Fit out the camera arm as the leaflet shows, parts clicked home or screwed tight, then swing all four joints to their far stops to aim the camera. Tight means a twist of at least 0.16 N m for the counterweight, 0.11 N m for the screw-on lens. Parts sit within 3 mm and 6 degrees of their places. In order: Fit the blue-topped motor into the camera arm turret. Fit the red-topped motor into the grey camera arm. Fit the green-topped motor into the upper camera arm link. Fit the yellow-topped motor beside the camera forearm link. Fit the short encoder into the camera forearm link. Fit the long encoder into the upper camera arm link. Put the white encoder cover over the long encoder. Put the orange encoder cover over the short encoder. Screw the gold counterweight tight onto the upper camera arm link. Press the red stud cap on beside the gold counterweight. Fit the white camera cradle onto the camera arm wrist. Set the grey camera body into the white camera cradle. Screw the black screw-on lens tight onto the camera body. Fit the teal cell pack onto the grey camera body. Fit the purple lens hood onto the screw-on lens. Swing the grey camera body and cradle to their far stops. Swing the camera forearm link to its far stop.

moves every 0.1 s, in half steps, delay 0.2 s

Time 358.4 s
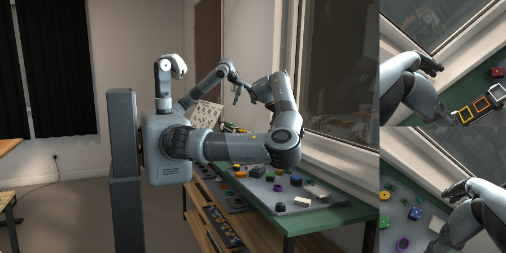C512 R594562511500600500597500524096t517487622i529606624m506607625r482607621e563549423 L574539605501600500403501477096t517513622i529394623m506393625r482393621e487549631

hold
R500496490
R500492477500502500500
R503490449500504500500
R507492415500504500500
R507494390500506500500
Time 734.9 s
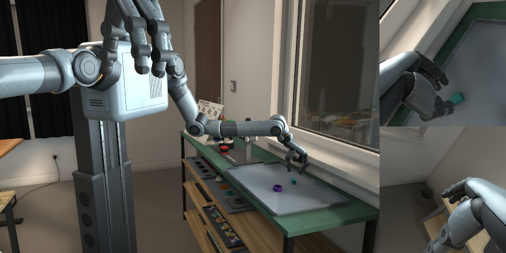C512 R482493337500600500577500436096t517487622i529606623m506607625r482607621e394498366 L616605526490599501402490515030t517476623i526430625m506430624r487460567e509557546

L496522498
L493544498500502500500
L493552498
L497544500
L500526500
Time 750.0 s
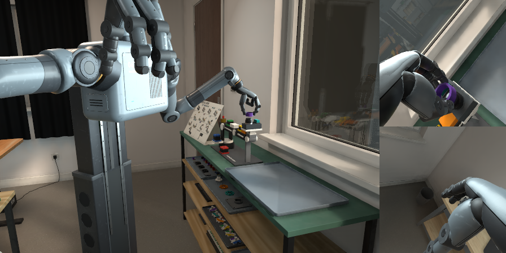C512 R482493337500600500577500436096t517487622i529606623m506607625r482607621e394498366 L576550583500600500400500508030t516475623i526429624m506428624r487458557e475546578

L497516502
L497518502
L498516501
L500516500
L500514500
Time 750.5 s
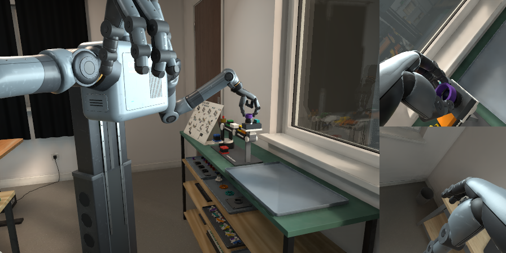C512 R482493337500600500577500436096t517487622i529606623m506607625r482607621e394498366 L576553583500600500400500508030t516475623i526429624m506428624r487458557e473547577

L500508500
hold
hold
L500512500
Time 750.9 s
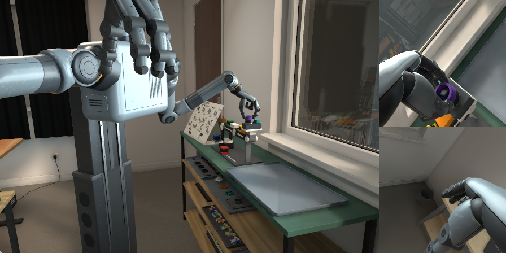C512 R481493337500600500577500436096t517487622i529606623m506607625r482607621e394498366 L575555583501600500400501508030t516475623i526429624m506428624r487458557e473547576

L500518500
L500524500
L501530502
hold
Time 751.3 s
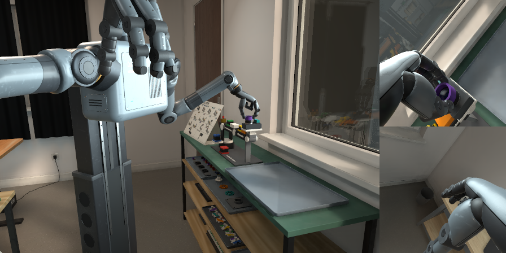C512 R481493337500600500577500436096t517487622i529606623m506607625r482607621e394498366 L575555583502600501400502508030t516475623i526429624m506428624r487458557e472548576

hold
L501516502
L501506502
L501500502
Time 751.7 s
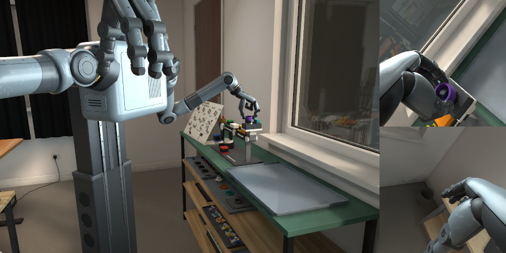C512 R481493337500600500577500436096t517487622i529606623m506607625r482607621e394498366 L575555583502600501400502508029t516475623i526430624m506429624r487458557e472548576

L501494502
L500492500
hold
hold
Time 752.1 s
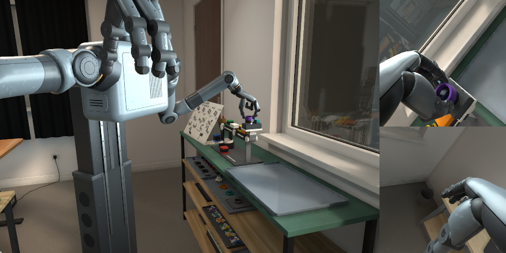C512 R482493337500600500577500436096t517487622i529606623m506607625r482607621e394498366 L576555583500600500400500508030t516476623i526430624m506429624r487458557e473547576

L500494500
Lt503475492i499513497m500512496r500499499
L500498500t501491498i500505499m500504499r500499500
L500500500t500501500i500499500m500499500r500501500
Lt500501500r500501501
Lt500501500i500498500m500498500
Lt500501500i500498500m500498500
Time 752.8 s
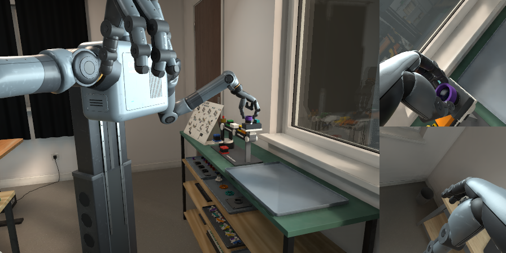C512 R482493337500600500577500436096t517487622i529606623m506607625r482607621e394498366 L576555583501600500400501508033t516478623i526428625m506428624r487458557e472547576

Lt500506500i501494500m500494500r500500501
Lt500513500i501489500m500489500r500501505
Lt501511500i501492500m500491500r500501505
Lt501506500m500496500r500501506
Lr500501505
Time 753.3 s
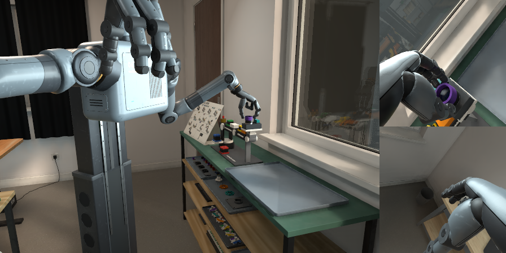C512 R482493337500600500577500436096t517487622i529606623m506607625r482607621e394498366 L576555583500600500400500508045t516483623i526422625m506421624r487458559e473547576

L500496500
L500474500
L500448500r500500501
L500438500
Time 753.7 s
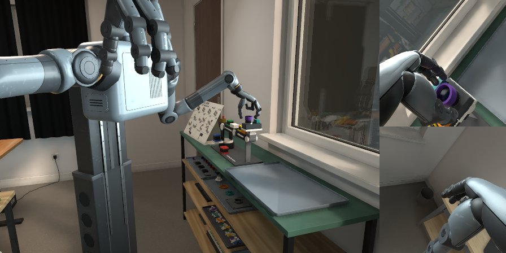C512 R482493337500600500577500436096t517487622i529606623m506607625r482607621e394498366 L576555583500600500400500508055t517489623i527418625m506417624r487460566e473547576

L500442500
L500464500
L500486500
hold
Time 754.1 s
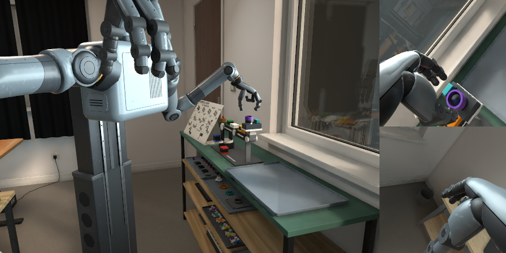C512 R482493337500600500577500436096t517487622i529606623m506607625r482607621e394498366 L576543583501600500400501508055t517489623i527418625m506417624r487460566e477544580

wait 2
Lt500502501i500496501m500499501r500500501
Lt500509501i501488501m500493501r500501513
Lt500517500i501484501m500484501r500489538
Lt500520498i502481498m500479500r497454553
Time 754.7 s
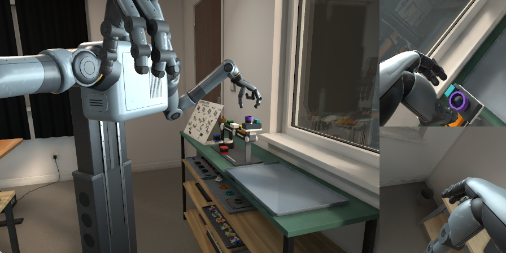C512 R482493337500600500577500436096t517487622i529606623m506607625r482607621e394498366 L576541583500600500400500508056t517490623i527417625m506417625r487460567e478544581

Lt500515498m500482499r495436541
Lr495444518
Lr498474501
Lt500501500r499489498
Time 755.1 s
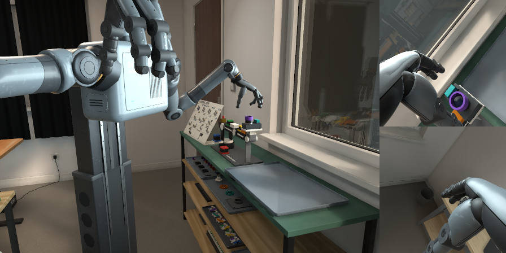C512 R482493337500600500577500436096t517487622i529606623m506607625r482607621e394498366 L576541583500600500400500508096t517509623i529396624m506397625r485424621e478544581

hold
hold
hold
B500500505
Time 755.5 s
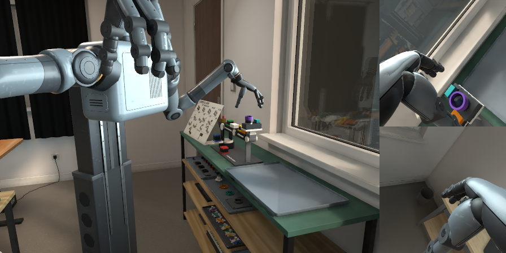C512 R482493337500600500577500436096t517487622i529606623m506607625r482607621e394498366 L576541583500600500400500508096t517513622i529395624m506393625r482395621e478544581

B501500513
B503500524
L500502503 B504500534
R506500501 B504500543
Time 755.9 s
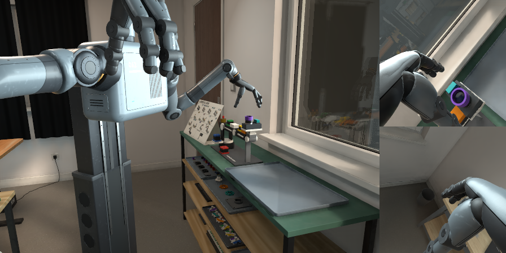C512 R485493338500600500578500438096t517487622i529606623m506607625r482607621e396498366 L573541586500600500400500506096t517513622i529395624m506393625r482393621e477544581

B505500550
B506500557
L498500501 B506500564
R501500502 B506501570
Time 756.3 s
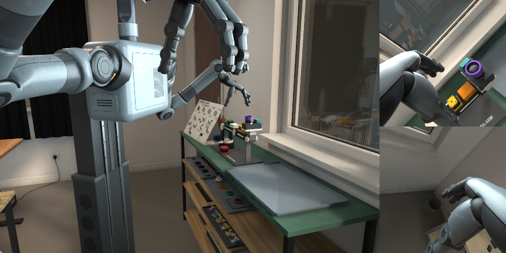C512 R507493345500600500586500449096t517487622i529606623m506607625r482607621e412498361 L561541603500600500400500493096t517513622i529395624m506393625r482393621e467544584

L498500501 B507501575
B508501578
B509501581
R501500502 B509501582
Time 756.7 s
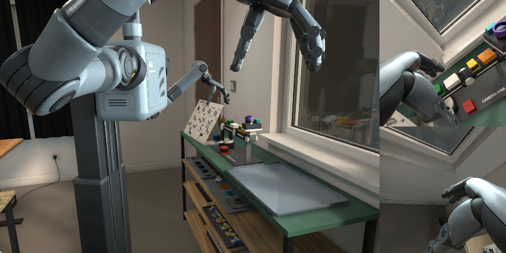C512 R538493362500600500595500468096t517487622i529606623m506607625r482607621e441497357 L537541625500600500404500472096t517513622i529395624m506393625r482393621e450544587

B508501583
L498500501 B508501582
B508501580
B507501576
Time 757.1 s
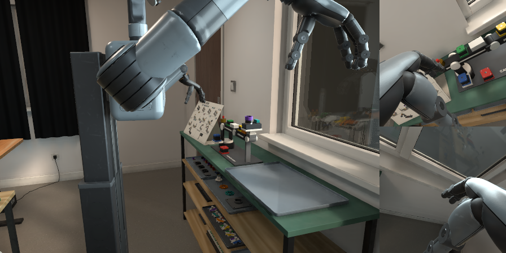C512 R570493389500600500600500492096t517487622i529606623m506607625r482607621e477497361 L504541644500600500414500449096t517513622i529395624m506393625r482393621e429544586

B507501572
B507501567
L502498499 B506501561
B505501553
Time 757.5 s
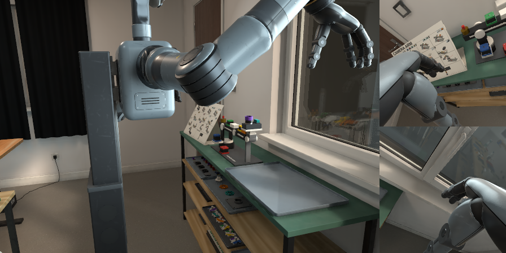C512 R592493421500600500599500515096t517487622i529606623m506607625r482607621e508497372 L470541654500600500427500431096t517513622i529395624m506393625r482393621e410544580

B504501546
R498498497 L500500500 B504501537
B503501529
R500500497 L502500499 B502500519
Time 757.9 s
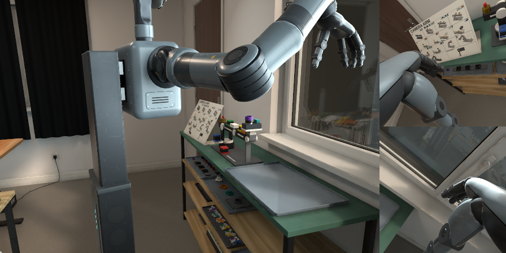C512 R603493444500600500595500530096t517487622i529606623m506607625r482607621e529497385 L447541656500600500439500421096t517513622i529395624m506393625r482393621e397544574

B500500510
R499500496 L502498499
hold
hold
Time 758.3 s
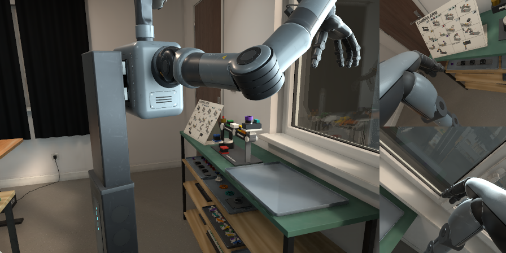C512 R605493452500600500594500535096t517487622i529606623m506607625r482607621e536497390 L439541656500600500443500418096t517513622i529395624m506393625r482393621e393544570

hold
L501502502
hold
hold
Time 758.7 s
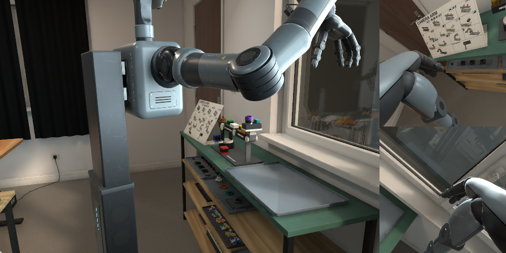C512 R605493451500600500594500535096t517487622i529606623m506607625r482607621e536498390 L439541656500600501443500418096t517513622i529395624m506393625r482393621e393544571

L502498499t500498501i500501500m500501500r500501500
L510494497501504502500t500493502i499506501m500506500r501506500
L523492494502510503500t500487502i499511501m500512500r501512500
L552500489505524506500t500492501i499509500m500512500r501512500
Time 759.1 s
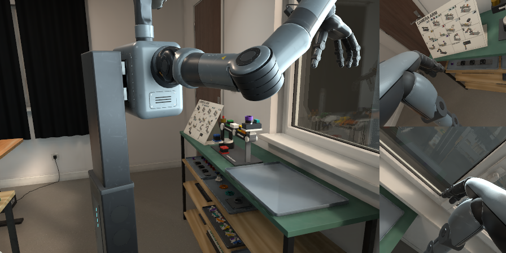C512 R605493451500600500594500535096t517487622i529606623m506607625r482607621e536498390 L440541656500600501443500418096t517511622i529397625m506393625r482394621e393544571

L584508484509536511500t500495500m500505500r500505500
L608510478513546513500t500498500i500499499m500505500r500504500
L621512472514552512500t500497500i500500499
L624514470516554510500t500493501i500502500
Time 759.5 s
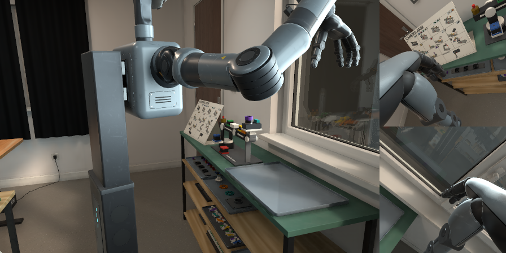C512 R605493452500600500594500535096t517487622i529606623m506607625r482607621e536498390 L453541654494600506427500431078t517501624i528409625m506405625r483405621e394543574

L624514470517554509500t500500499i500500499
L622514467518554506500t500496500i500503500m500502500
L621514462521556504500t500487500i499508500m500505500
L617516455521558501500t500501500i500499500m500499500
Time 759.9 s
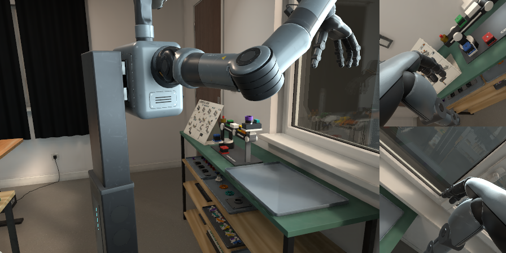C512 R605493451500600500594500535096t517487622i529606623m506607625r482607621e536498390 L479544648491597522406499465072t517497624i528409625m506408625r483408621e398540582

L614516447520558499500m500498500
L611514440520558497500m500497500
L606514434522558495500
L598516427521558494500e535506518
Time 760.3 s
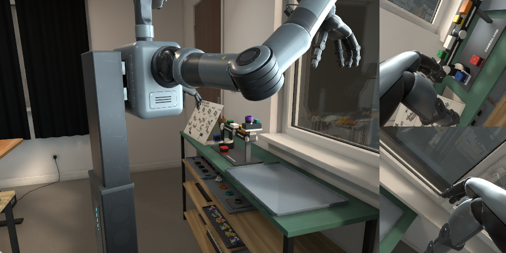C512 R605493452500600500594500535096t517487622i529606623m506607625r482607621e536498390 L505547638502592538400499506071t517496624i528409625m506408625r483408621e404538591

L593516421518558491500
L588514412518558488500
L582514407517556486500
L575514404514556486500
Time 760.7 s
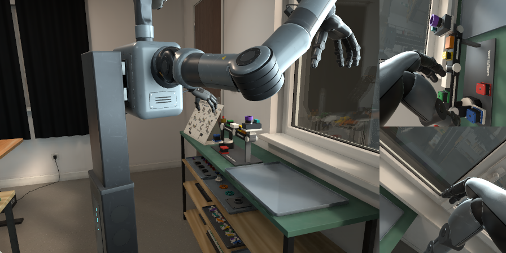C512 R605493452500600500594500535096t517487622i529606623m506607625r482607621e536498390 L526550623524585547412499547074t517498624i528408625m506408625r483408621e412538596

L572514404513554484500e539512504
L570514405512552483500e542514502
L569516407509552483500e547512504
L567516414506550482500
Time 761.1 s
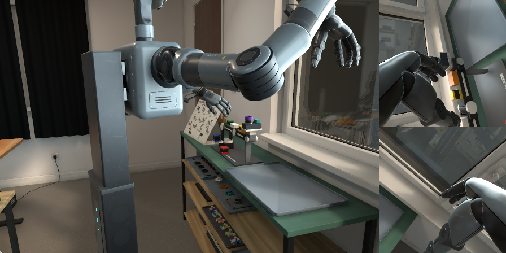C512 R605493452500600500594500535096t517487622i529606623m506607625r482607621e536498390 L543553602550576541437499578074t517498624i528408625m506408625r483408621e420539598

L563516422506546482500
L553516442504534486500
L540514460503524490500
L522506480
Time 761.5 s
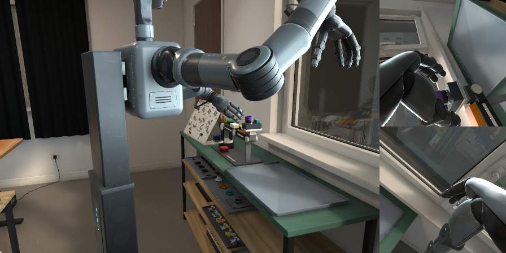C512 R605493451500600500594500535096t517487622i529606623m506607625r482607621e536498390 L558556584570567525467499595074t517498624i528408625m506408625r483408621e430541599

L506500495499504498500
hold
L498500501
L503502500
